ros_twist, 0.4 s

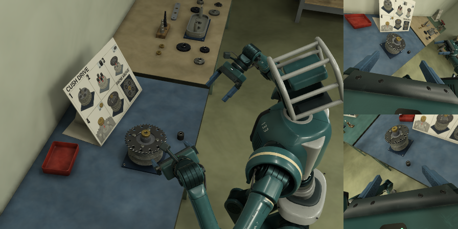R 356 -152 1092, 43 61 -66, 78 -63 -7, 110. L 376 318 1172, 54 -68 -50, -62 -72 30, 110. Base. Camera 79 1172 2168, 25 -70 -67, -93 -38 5

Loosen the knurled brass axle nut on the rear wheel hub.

right_twist: {linear: {x: 0.000, y: 0.000, z: 0.000}, angular: {x: 0.00, y: 0.00, z: 0.00}}
right_gripper: {position: 0.110}
left_twist: {linear: {x: 0.000, y: 0.000, z: 0.000}, angular: {x: 0.00, y: 0.00, z: 0.00}}
left_gripper: {position: 0.110}
cmd_vel: {linear: {x: 0.030, y: 0.007}, angular: {z: 0.010}}
